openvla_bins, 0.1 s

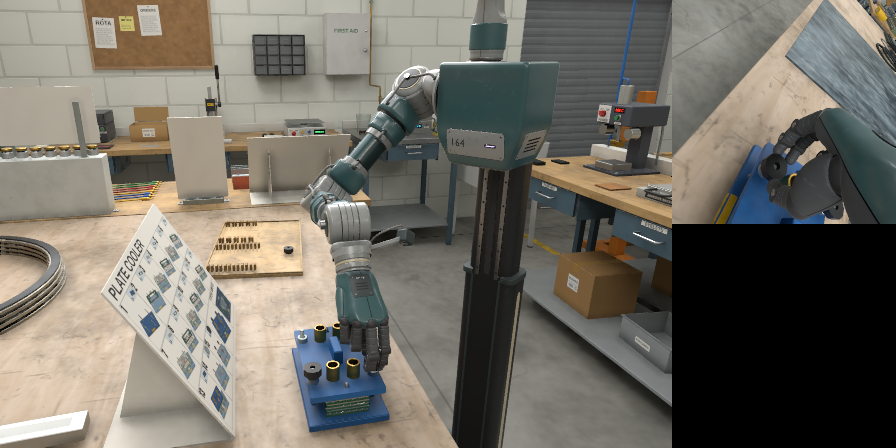R 55 215 781, -1 95 31, 22 30 -93, 25, tips 15 29 123, 24 70 125, 5 69 125, -10 40 62, -21 40 56. Base. Camera 545, 0 -95 -32

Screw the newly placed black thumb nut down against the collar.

128 128 128 129 92 116 61 128 128 128 128 128 128 128 128 128 128 128 128 128 128 128 128 128 128
